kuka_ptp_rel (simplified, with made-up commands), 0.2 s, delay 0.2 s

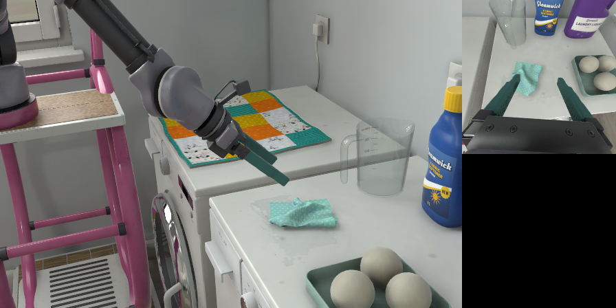R joints -13 50 31 103 84 15 38, 719 414 992, 11 72 -68, 99 -16 0, 80. Camera 1552 68 1442, -87 27 -42, 32 95 -4

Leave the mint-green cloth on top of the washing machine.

END
